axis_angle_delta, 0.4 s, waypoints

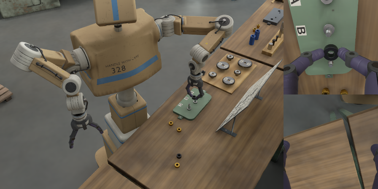R 315 -355 237, 0 0 -100, 0 100 0, 126, tips 0 -74 146, 0 74 147. L 255 308 87, 0 0 -100, 94 34 0, 19, tips 0 18 145, 0 -17 145. Base. Camera 1208 -516 1308, -64 33 -69, 51 86 -6

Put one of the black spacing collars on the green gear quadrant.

right position: 0.0 0.0 0.0; rotation: 0.77 0.64 0.02 0.1
left position: 0.5 -1.7 -0.2; rotation: 1.00 0.05 -0.01 0.1; gripper: 0.4; thumb: 0.0 -1.1 -0.4; index: 0.0 1.6 -0.6
base: 0.0 0.0 0.0
